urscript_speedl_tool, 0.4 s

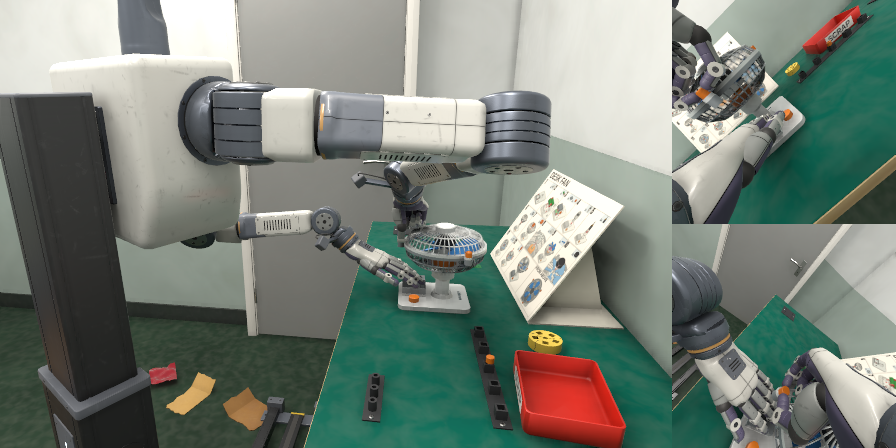R 153 344 1011, 2 100 7, 23 -8 97, 3, tips 17 34 106, 19 58 108, 7 45 63, -10 43 56, -22 42 51. L 101 484 1018, 18 98 -4, -94 18 30, 31, tips 56 -104 74, 27 -144 97, 4 -155 100, -18 -145 97, -40 -122 85. Base. Camera 1356, 0 29 96, 100 1 0

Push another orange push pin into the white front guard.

speedl(in_tool([0.009, -0.006, -0.023, 0.00, -0.01, 0.00]), a=5) # right
rq_move(230) # right
set_thumb([-0.006, -0.057, 0.027]) # right
set_index([-0.009, 0.056, 0.029]) # right
set_middle([0.000, 0.000, 0.000]) # right
set_ring([0.000, 0.000, 0.000]) # right
set_little([0.000, 0.000, 0.000]) # right
speedl(in_tool([0.000, 0.000, 0.000, 0.00, 0.00, 0.00]), a=5) # left
rq_move(213) # left
set_thumb([0.000, 0.000, 0.000]) # left
set_index([0.000, 0.000, 0.000]) # left
set_middle([0.000, 0.000, 0.000]) # left
set_ring([0.000, 0.000, 0.000]) # left
set_little([0.000, 0.000, 0.000]) # left
set_base([0.000, 0.000, 0.000])
